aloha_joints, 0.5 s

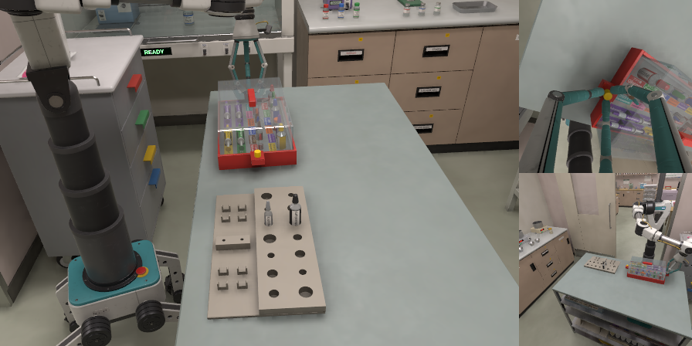R joints 82 6 -97 65 -98 95 -14, 532 34 65, -7 -25 -97, -26 -93 26, 15, tips 0 -9 199, 13 8 200, -13 9 200. Torso joints 464. Base. Camera 151 -1183 629, 26 78 -57, 94 -34 -4
[1.435, 0.105, -1.686, 1.135, -1.711, 1.651, -0.246, 0.08, 0.000, -0.009, 0.199, 0.013, 0.008, 0.200, -0.013, 0.009, 0.200, 0.464, 0.000, 0.000, 0.000]

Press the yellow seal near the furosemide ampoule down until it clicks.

[1.453, 0.153, -1.657, 1.199, -1.694, 1.638, -0.236, 0.14, 0.000, -0.019, 0.200, 0.016, 0.009, 0.199, -0.016, 0.010, 0.200, 0.464, 0.000, 0.000, 0.000]
